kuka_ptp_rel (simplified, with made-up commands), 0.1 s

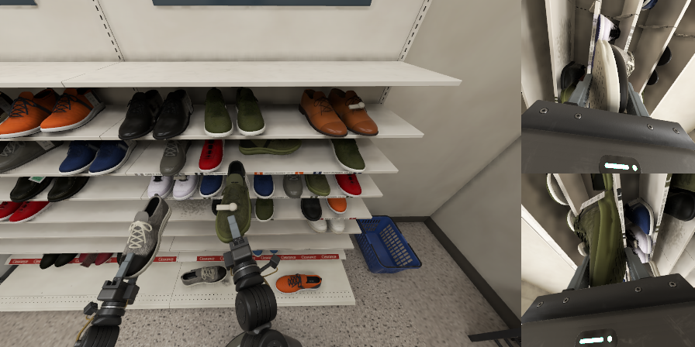R joints 3 -2 -74 118 57 -17 -114, 419 84 1060, 94 35 4, 4 1 -100, 55. L joints -19 52 -51 99 69 11 -45, 383 438 900, 100 1 8, -8 0 100, 53. Torso joints 827. Base. Head 0 42. Camera 134 1 1529, 74 0 -67, 0 -100 0

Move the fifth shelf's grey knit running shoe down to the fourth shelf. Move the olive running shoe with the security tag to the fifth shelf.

R: PTP_REL {A1 -0.06, A2 -0.85, A3 -0.12, A4 -0.78, A5 0.03, A6 0.24, A7 -0.19}
R: GRIP(45.0)
L: PTP_REL {A1 -0.49, A2 1.04, A3 1.11, A4 -2.14, A5 0.01, A6 0.59, A7 3.16}
L: GRIP(43.5)
